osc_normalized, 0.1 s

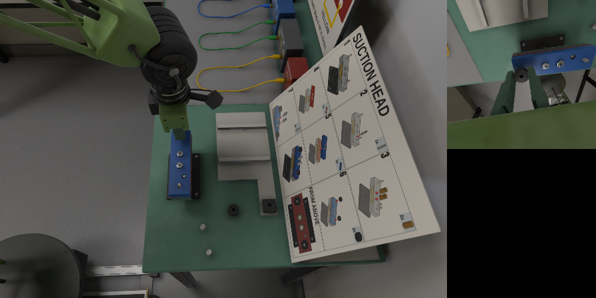R 749 90 109, 1 0 -100, -16 -99 0, 24. Base. Camera 726 -272 674, 16 45 -88, 95 -30 2

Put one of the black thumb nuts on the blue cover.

[0.000, 0.000, -0.003, 0.001, 0.000, 0.006, 1.00, 0.000, 0.000, 0.000]
